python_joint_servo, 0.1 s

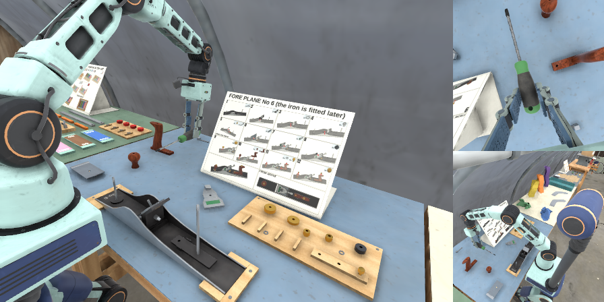R joints -18 45 -10 72 9 73 6, 574 133 112, -17 1 -99, -2 100 1, 33. Torso joints 310. Base. Camera -60 -486 423, 74 53 -41, 60 -80 4
arm.servo_j([-0.320, 0.790, -0.172, 1.256, 0.166, 1.272, 0.105])
arm.gripper.move(0.033)
torso.move(0.310)
base.move(0.000, 0.000, 0.000)

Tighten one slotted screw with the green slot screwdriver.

arm.servo_j([-0.320, 0.787, -0.172, 1.256, 0.164, 1.284, 0.105])
arm.gripper.move(0.027)
